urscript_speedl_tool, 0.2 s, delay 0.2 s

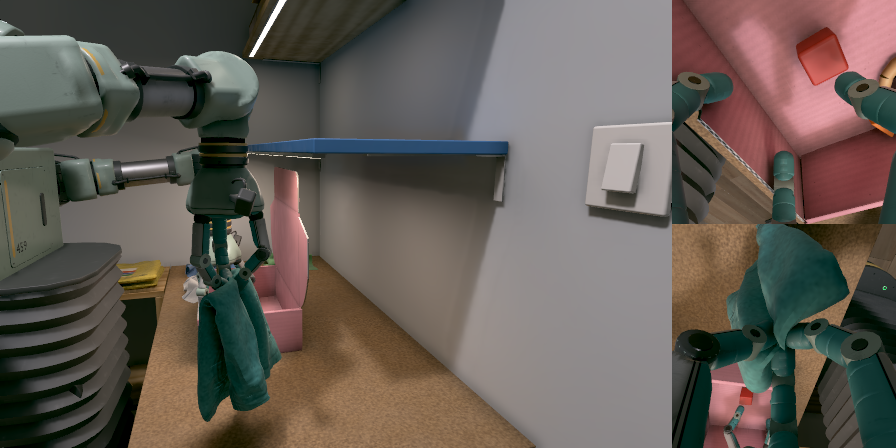R -139 169 526, 0 100 0, -100 0 3, 3, tips 0 -12 145, 8 4 143, -7 4 143. L -241 316 834, 0 100 0, 95 0 31, 80, tips 0 48 147, 41 -25 147, -41 -24 146. Base. Camera 385, 0 17 99, 100 -1 0

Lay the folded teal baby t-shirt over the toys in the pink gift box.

speedl(in_tool([0.000, 0.000, 0.000, 0.00, 0.00, 0.00]), a=5) # right
rq_move(236) # right
set_thumb([0.000, 0.000, 0.000]) # right
set_index([0.000, 0.000, 0.000]) # right
set_middle([0.000, 0.000, 0.000]) # right
speedl(in_tool([-0.001, -0.022, 0.001, 0.00, 0.00, 0.00]), a=5) # left
rq_move(111) # left
set_thumb([0.000, 0.000, 0.000]) # left
set_index([0.000, 0.000, 0.000]) # left
set_middle([0.000, 0.000, 0.000]) # left
set_base([0.000, 0.000, 0.00])
